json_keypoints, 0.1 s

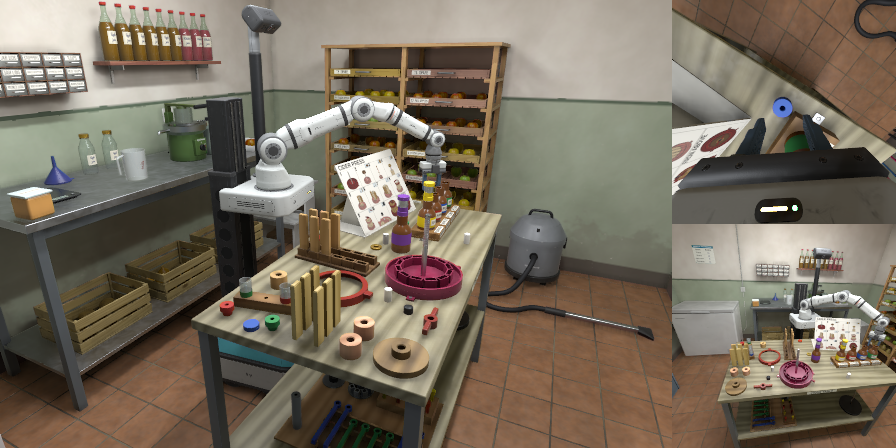R 662 390 96, -1 0 -100, 87 49 -1, 53. Base. Camera 896 -1569 647, -31 88 -35, 94 34 0
{"arm": {"points": [662.8, 390.3, 216.0, 630.2, 372.1, 96.2, 694.1, 407.8, 95.8]}, "base": [0.0, 0.0, 0.000]}

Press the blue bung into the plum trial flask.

{"arm": {"points": [660.7, 391.9, 199.2, 630.3, 370.1, 79.4, 689.6, 413.0, 79.0]}}
